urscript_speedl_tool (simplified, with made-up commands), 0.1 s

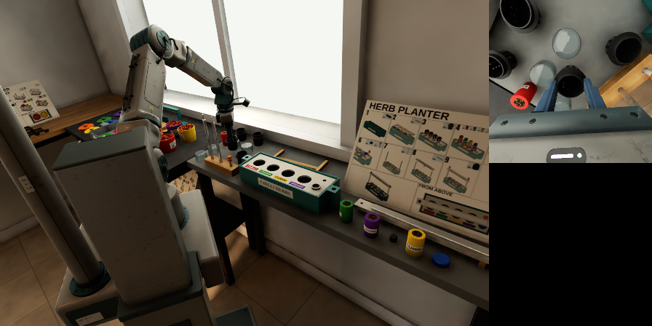R -134 538 1165, 0 100 1, 0 1 -100, 43. Base. Camera 624, -7 50 86, 99 14 0

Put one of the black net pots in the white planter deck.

speedl(in_tool([0.035, 0.056, -0.177, 0.00, 0.00, 0.00]), a=5)
rq_move(176)
set_base([0.000, 0.000, 0.00])
